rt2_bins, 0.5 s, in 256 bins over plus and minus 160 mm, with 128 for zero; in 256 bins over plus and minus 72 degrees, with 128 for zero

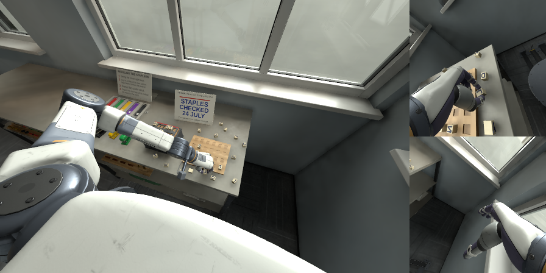R 346 -471 304, 0 0 -100, 100 0 0, 96, tips 15 -12 123, 21 106 124, 4 106 125, -13 107 122, -28 104 102. L 370 128 22, 0 0 -100, -38 93 0, 7, tips 15 -31 123, 16 -62 124, 7 -43 70, -10 -40 62, -22 -40 56. Base. Head 22 53. Camera 118 28 674, 56 23 -80, 38 -93 0

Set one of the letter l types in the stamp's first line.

0 128 128 128 128 128 128 0 128 128 128 128 128 128 128 128 128 128 128 128 128 128 128 128 128 128 128 128 128 245 128 124 128 129 133 129 128 128 130 128 129 129 128 128 129 128 128 128 128 128
